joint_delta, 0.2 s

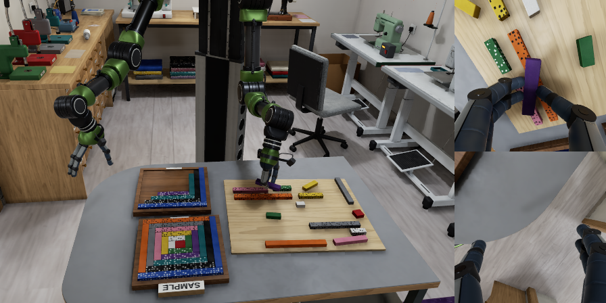R joints -9 46 39 14 -110 22, 685 -98 97, 20 2 -98, 96 -22 19, 126, tips 0 -75 146, 12 74 147, -12 74 147. L joints 38 4 101 19 -78 142, 439 472 80, -14 1 -99, 99 0 -14, 15, tips 0 17 145, 12 -16 147, -12 -16 146. Torso joints 732. Base. Camera 1437 773 828, -77 -36 -52, -45 89 4

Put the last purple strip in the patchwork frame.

L370498505497447467485t500493498i500507498m500506499 B500500500
